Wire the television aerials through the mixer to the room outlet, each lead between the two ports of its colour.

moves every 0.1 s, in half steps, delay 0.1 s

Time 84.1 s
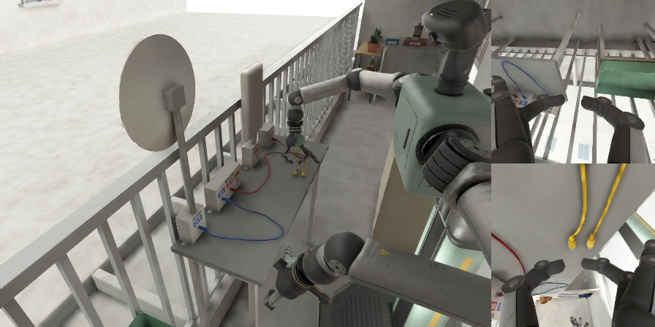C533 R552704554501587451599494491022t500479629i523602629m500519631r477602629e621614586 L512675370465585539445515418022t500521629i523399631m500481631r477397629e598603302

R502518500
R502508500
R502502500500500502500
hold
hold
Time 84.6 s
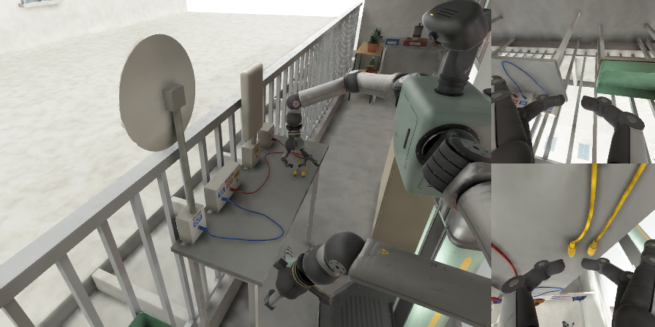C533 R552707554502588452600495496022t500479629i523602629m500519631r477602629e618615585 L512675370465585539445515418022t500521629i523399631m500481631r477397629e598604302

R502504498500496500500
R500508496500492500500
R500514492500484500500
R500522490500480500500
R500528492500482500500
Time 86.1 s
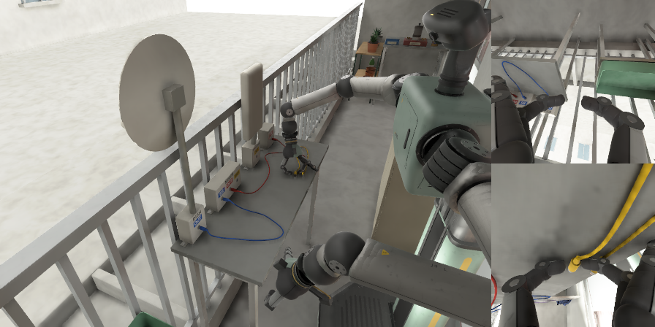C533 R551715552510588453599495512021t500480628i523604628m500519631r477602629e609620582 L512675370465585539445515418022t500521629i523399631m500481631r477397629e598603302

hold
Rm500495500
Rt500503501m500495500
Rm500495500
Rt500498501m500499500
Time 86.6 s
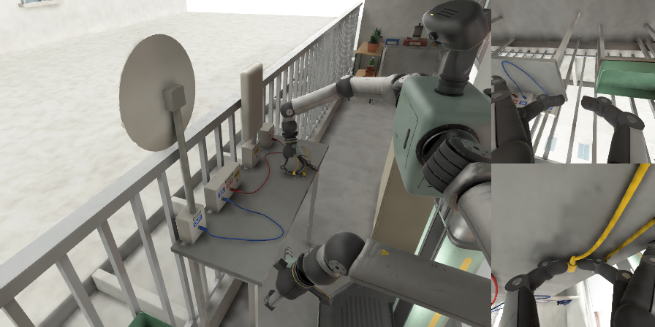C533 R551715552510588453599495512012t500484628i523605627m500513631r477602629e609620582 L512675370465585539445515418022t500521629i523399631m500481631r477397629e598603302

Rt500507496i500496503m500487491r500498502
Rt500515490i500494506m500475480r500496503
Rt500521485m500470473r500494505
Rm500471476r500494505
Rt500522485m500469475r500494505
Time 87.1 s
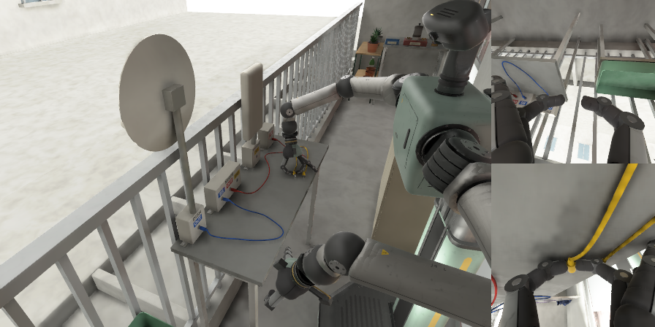C533 R551715552510588453599495512008t500484628i523604628m500510629r477598633e609620582 L512675370465585539445515418022t500521629i523399631m500481631r477397629e598603302

Ri500494505r500493505
Rt500522484r500493504
Ri500494505m500469473r500493504
R504508500r500493504
R504496500r500494503
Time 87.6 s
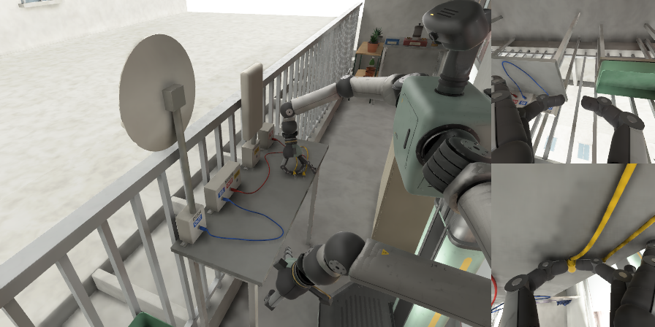C533 R551715552511588453599495512008t500484628i523603629m500510630r477588639e609620582 L512675370465585539445515418022t500521629i523399631m500481631r477397629e598603302

R504480500r500494503
R500458502500504502500t500522483i500494505r500495503e511468514
R496444504498512500500t500520485i500494505m500472477r500496502e517460515
R490452506496526498500t500517488i500494505m500476482r500494503
R484468511496540496500t500513491i500493505m500481487r500493503
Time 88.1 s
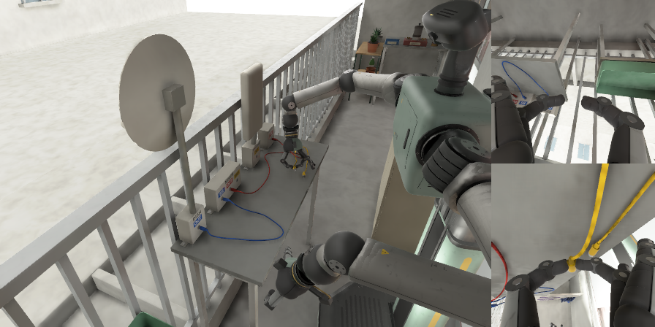C533 R551706552508587452600495506007t500485628i523595635m500510630r477580644e612614584 L512675370465585539445515418022t500521629i523399631m500481631r477397629e598604302

R481474517496552496500t500511493i500493505m500485491
R479474517494556496500i500493504r500498501
R477476515494558496500i500494504r500501500
R477480515494558496500i500496502
R477486517494558496500t500512492i500497502m500483490r500502500
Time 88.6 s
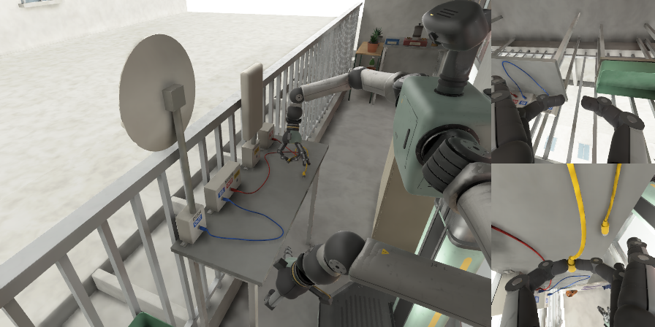C533 R545699556489586449592490463008t500484629i523586641m500510630r477575646e622612587 L512675370465585539445515418022t500521629i523399631m500481631r477397629e598604302

R477490517496558496500i500499501r500501500
R477494515496558496500t500511493i500498501m500485491
R477498515494560496500i500501499
R477506513494558496500i500503498
R477510515494558496500i500500499
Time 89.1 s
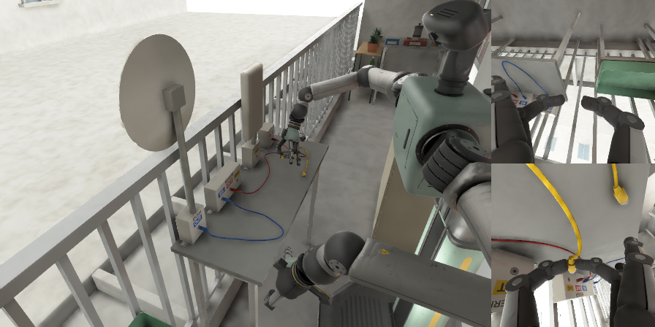C533 R537697561464584459555483418008t500484628i523584643m500510630r477577646e632611589 L512675370465585539445515418022t500521629i523399631m500481631r477397629e598604302

R477514513496558496500t500514491i500498501m500482488
R477516515496560496500t500511493m500485491
R477520513496560496500t500512492i500496502m500483490
R477522513494558496500t500511493i500497501m500485491
R477524513494556496500t500514491m500482488
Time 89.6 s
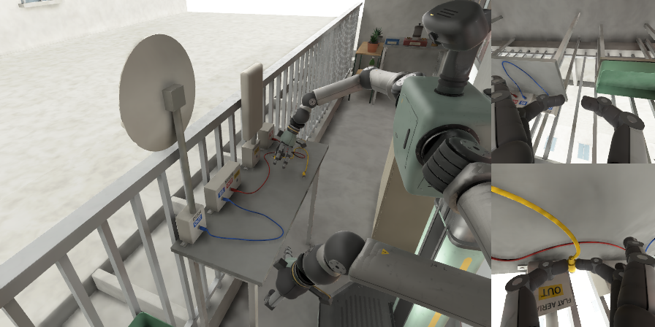C533 R530701565451584479504478403008t500485628i523582644m500510630r477577646e635613588 L512675370465585539445515418022t500521629i523399631m500481631r477397629e598604302

R473524513496554496500t500512492i500498501m500483490
R469520513498542496500t500515490i500497501m500480487
R465516516498530498500t500512492i500496501m500484490r500499500
R467510518498520498500t500511493i500498501m500485491
R471506515500512498500
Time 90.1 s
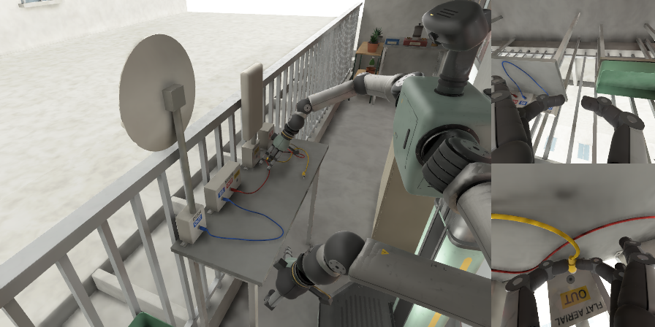C533 R521706570448585495466474410007t500485628i523577645m500510631r477576646e628619587 L512675370465585539445515418022t500521629i523399631m500481631r477397629e598604302

R475502511500504500500r500501499
R482502507
R492500504
hold
R502500500
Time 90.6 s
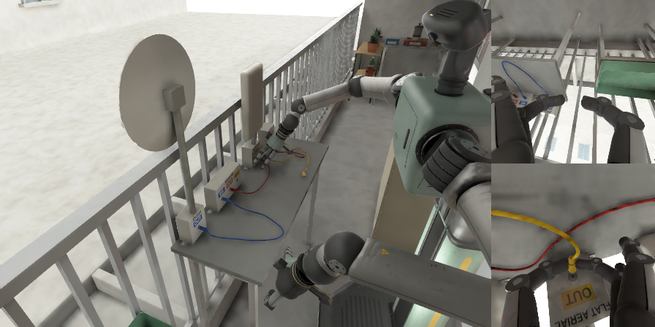C533 R516706572448586497463474411007t500485628i523577646m500510631r477577645e623621585 L512675370465585539445515418022t500521629i523399631m500481631r477397629e598604302

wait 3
R500500500500500498500
R498498502498500496500
R494498504498500494500
R494498506498502494500
R492498504
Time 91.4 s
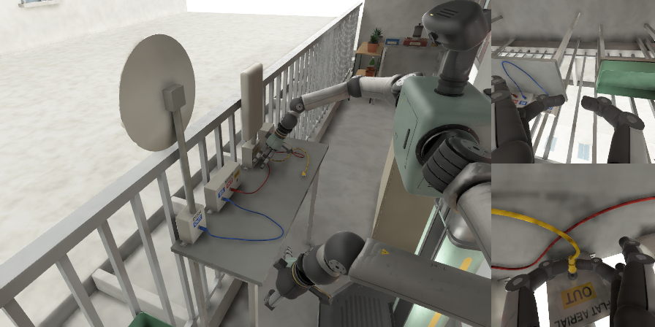C533 R515706573451587496462474411007t500485628i523577646m500510631r477577645e621621585 L512675370465585539445515418022t500521629i523399631m500481631r477397629e598604302

R492500504
hold
hold
hold
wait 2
R500502502
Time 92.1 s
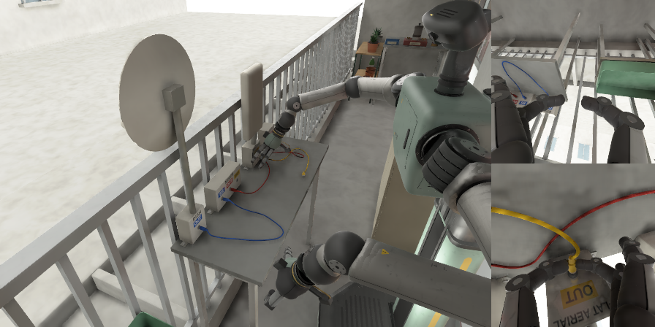C533 R513705574452588496461474411007t500485628i523577646m500510631r477577645e619621584 L512675370465585539445515418022t500521629i523399631m500481631r477397629e598604302

R498502504
R496500502
R496500502
R498500502
R498500502
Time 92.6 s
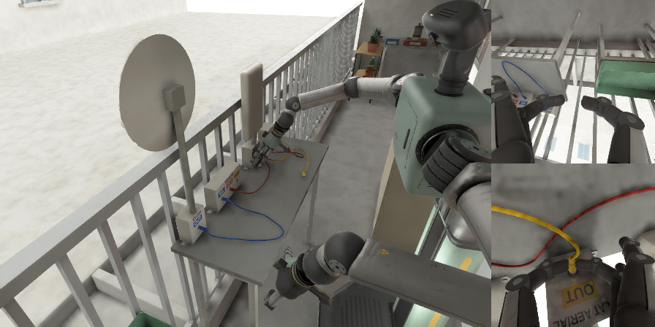C533 R513706574452588496461474412007t500485628i523577646m500510631r477577645e618621584 L512675370465585539445515418022t500521629i523399631m500481631r477397629e598604302

R494500502
R492500504t500513490m500481488e490494498
R492500504500500500500t500515489i500501499m500478485
R490498504t500517487m500475482
Rt500519485m500472478
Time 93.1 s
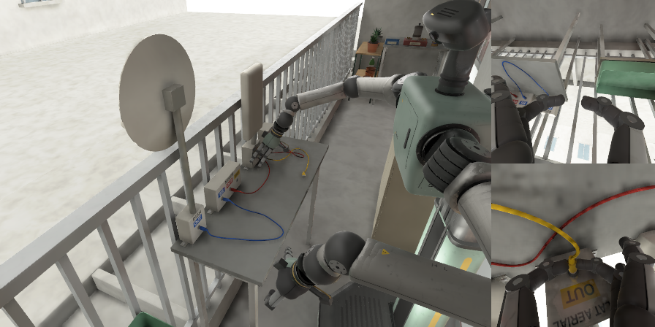C533 R512706575452588496461475411007t500485628i523577645m500510631r477577645e617621584 L512675370465585539445515418022t500521629i523399631m500481631r477397629e598603302

Rt500521484m500470475
R494498504t500522483m500468473
hold
R492498504
R490498504
R486496507
R484496507
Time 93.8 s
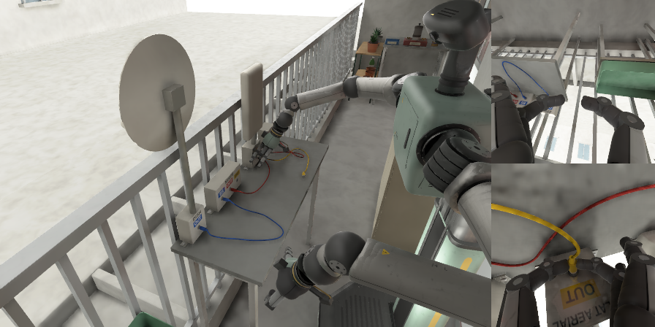C533 R512706575453588496461475411007t500486628i523578645m500511631r477577645e617621584 L512675370465585539445515418022t500521629i523399631m500481631r477397629e598603302

R482496509
R480496509
R480496511t500520485m500468470
R486496507
hold
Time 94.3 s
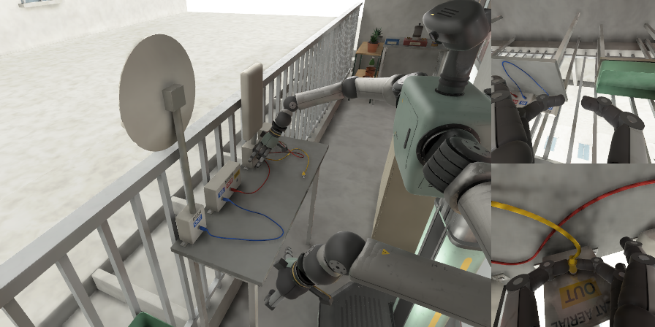C533 R510706575453588495461475411007t500486628i523578645m500511631r477577645e615621583 L512675370465585539445515418022t500521629i523399631m500481631r477397629e598603302

hold
R490498506
R496500504
R500500502
R504502500
R504502500
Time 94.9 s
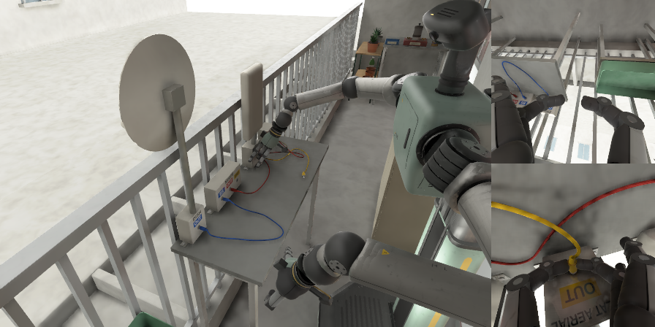C533 R510706575452588496461475411007t500486628i523578645m500511631r477577645e616621583 L512675370465585539445515418022t500521629i523399631m500481631r477397629e598603302

R504502500
Rt500518487i500498501m500471475r500499501
Rt500515490i500494503m500475480r500495502
Rt500512492i500493503m500479485r500494502
Ri500497501r500497501
Rt500510494i500501500m500483489r500501500
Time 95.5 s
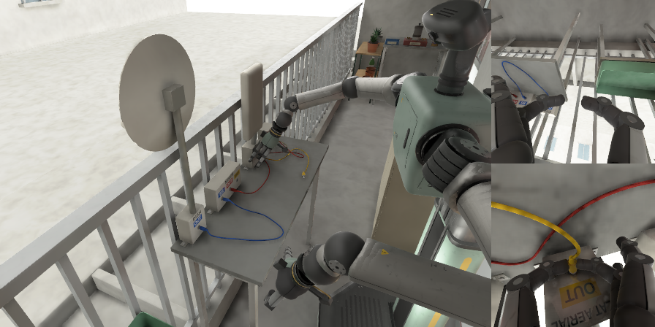C533 R510706575452588496461474411007t500486628i523572647m500510631r477572647e616621584 L512675370465585539445515418022t500521629i523399631m500481631r477397629e598603302

R506502500t500504498i500502499m500493497
Rt500500499m500500501
R506502500t500499500m500501500
R506504500
R506504498t500499500m500500499
R506500498t500497500i500504499m500502499r500503498
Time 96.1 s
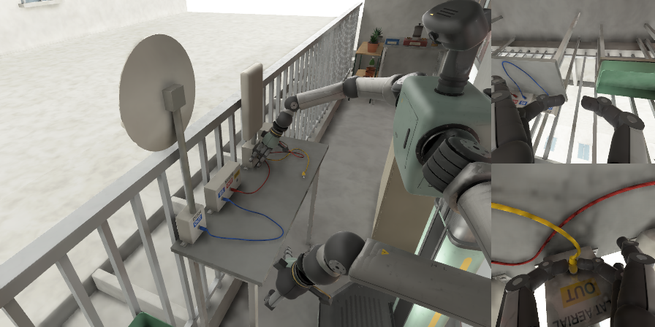C533 R511705575452588496461474411010t500485628i523574646m500512632r477575646e617621584 L512675370465585539445515418022t500521629i523399631m500481631r477397629e598603302

R508488498t500493500i500511495m500507499r500512494
R512472495500498500500i500517491m500508498r500517491
R522452489500492502500t500497500i500516491m500505499r500515492
R531442484500484502500t500499501i500515490m500501500r500513492
R543460482502468504500i500512491r500510493
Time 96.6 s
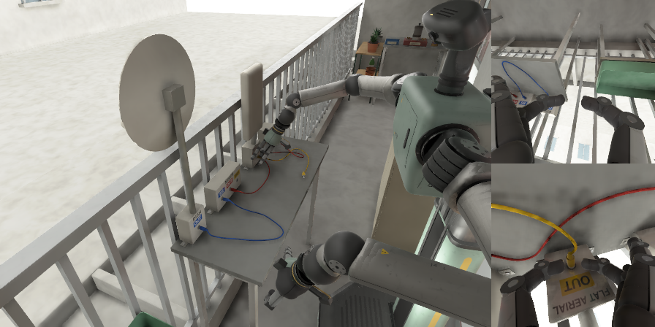C533 R514700574452588495463475410023t500479628i523589639m500520630r477589639e620618585 L512675370465585539445515418022t500521629i523399631m500481631r477397629e598603302

R547488480504452506500r500509493
R549502478504444506500i500505496r500506495
R551502478504442506500t500501500i500503498
R551498478504442506500r500502498
R549494478504442506500
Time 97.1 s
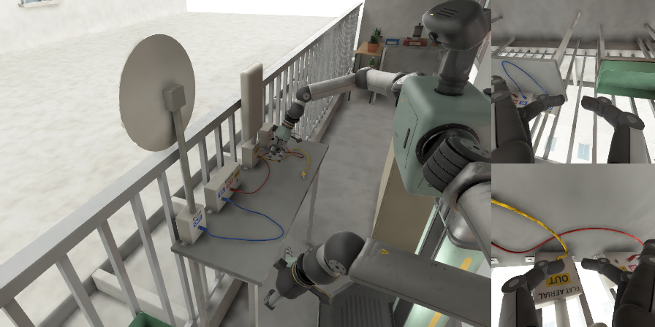C533 R527695568454586478505478403023t500479629i523602629m500519631r477601630e631613588 L512675370465585539445515418022t500521629i523399631m500481631r477397629e598603302

R549492478504444506500r500501499
R549494476504442506500
R549500478504442504500i500502498
R549504478504442504500
R549510476504442506500
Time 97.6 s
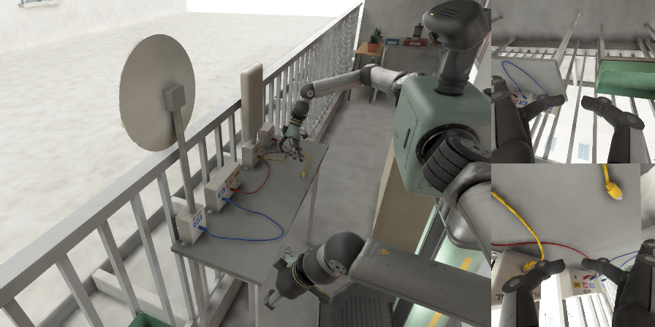C533 R540693562467585460555483418022t500479629i523601631m500519631r477602629e635610589 L512675370465585539445515418022t500521629i523399631m500481631r477397629e598603302

R549512474504442506500
R549514476504442506500
R549516476504442506500
R547516476504444506500e484498499
R545518476504444506500
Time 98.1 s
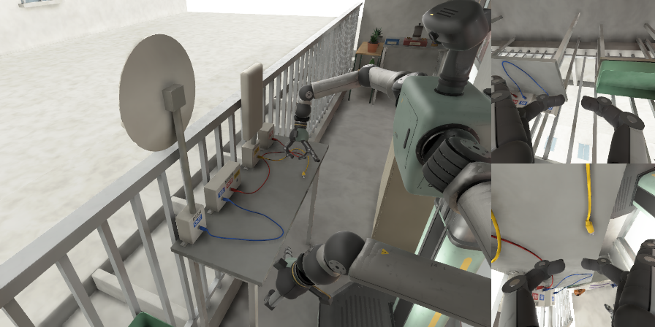C533 R553696555486586451590490458022t500479629i523601631m500519631r477602629e633610589 L512675370465585539445515418022t500521629i523399631m500481631r477397629e598603302

R537528480504450504500
R529538485504458502500
R514538491504470502500
R506534498502482502500
R502520500
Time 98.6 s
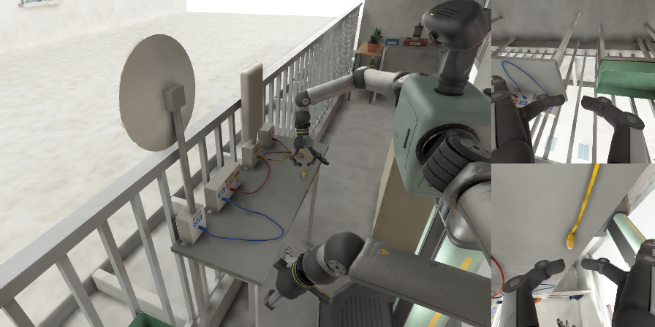C533 R562704550504588452600494498022t500479629i523601631m500519631r477602629e627613588 L512675370465585539445515418022t500521629i523399631m500481631r477397629e598603302

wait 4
R502502500
hold
hold
R502502498
hold
hold
hold
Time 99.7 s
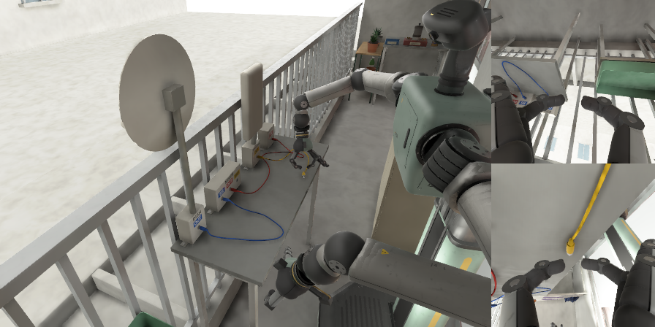C533 R562707550505588452600495502022t500479629i523601631m500519631r477602629e625614587 L512675370465585539445515418022t500521629i523399631m500481631r477397629e598603302

R500508500
R500516500
R502524498
R502528498
R502532498
R502530498
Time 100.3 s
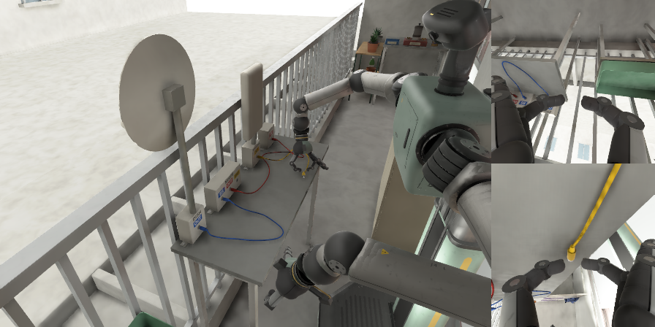C533 R562711550505588452600495502022t500479629i523601631m500519631r477602629e624616587 L512675370465585539445515418022t500521629i523399631m500481631r477397629e598603302

R500524498
R500518498
R502512500
Rt500498502
hold
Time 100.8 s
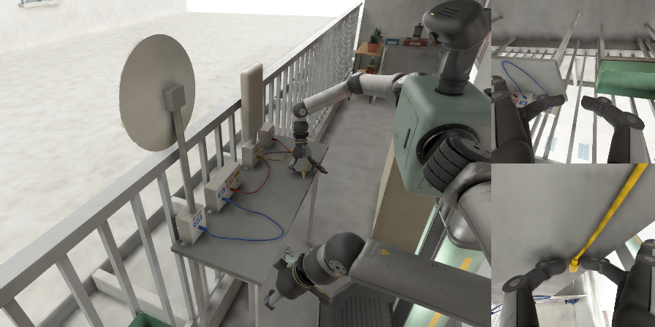C533 R561716549505588452600495502020t500481627i523601631m500519631r477602629e623618586 L512675370465585539445515418022t500521629i523399631m500481631r477397629e598603302

hold
Rt500501502i500502498m500497500
Rt500503502m500495500
hold
Rm500495500
Rt500502501m500495500
Rt500502501m500495500
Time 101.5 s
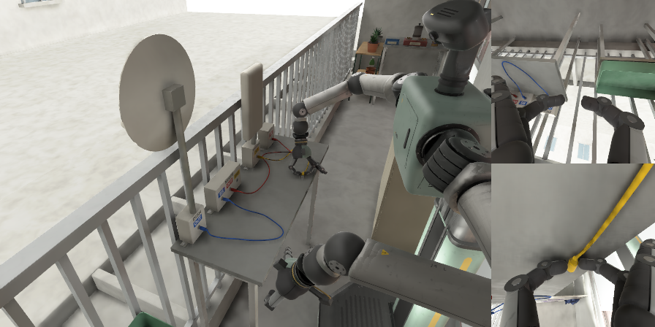C533 R561716549504588452600496502013t500483627i523601631m500514630r477602629e623618586 L512675370465585539445515418022t500521629i523399631m500481631r477397629e598603302

Rt500501500i500502498m500494497r500500501
Rt500510494i500499501m500482487r500496503
R508510500t500518488i500496503m500472476r500494505
Rt500521486i500494505m500471475r500491507
Rt500522486i500493505m500470476r500494504
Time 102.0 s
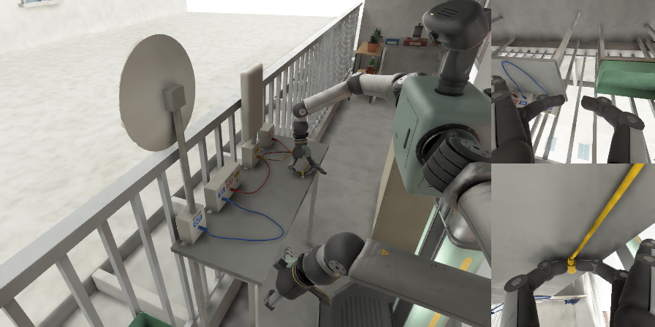C533 R561716549504588452600496502008t500484627i523599633m500510628r477597634e623618586 L512675370465585539445515418022t500521629i523399631m500481631r477397629e598603302

Ri500494505r500497502
Ri500494504r500499500
Ri500494504m500470475r500501499
hold
R508502500i500495503
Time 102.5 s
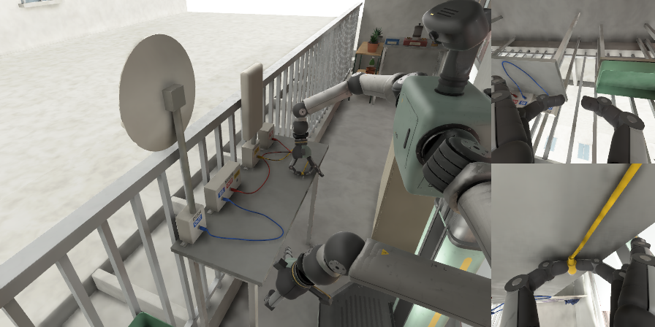C533 R561716549504588453600496502007t500485627i523589639m500510629r477586642e623618586 L512675370465585539445515418022t500521629i523399631m500481631r477397629e598603302

R508490500
R502470500
R496450498498504498500t500518487i500497502m500472478r500504498
R486444491496514496500t500515490i500495503m500476483r500501499
R469446481490528490500t500512492m500481488
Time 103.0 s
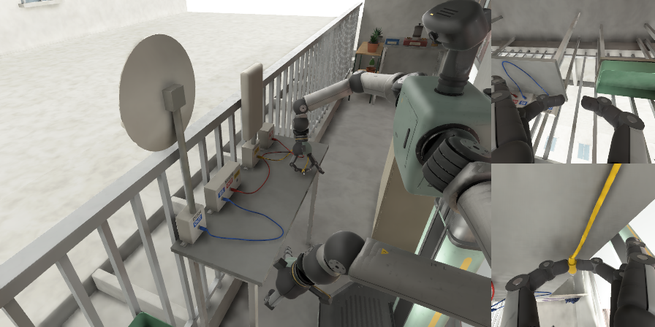C533 R561710549505588452600495500007t500486628i523585642m500510630r477585643e624616587 L512675370465585539445515418022t500521629i523399631m500481631r477397629e598603302

R455454476485540487500t500510494i500499501m500485491
R445456471483548485500t500511493i500501499m500483490r500498501
R442460469483550485500t500513491i500503498m500480486r500497501
R440466467481552485500t500516489i500505497m500477483
R440474467481552483500t500518487i500508495m500474480r500498501e494504496
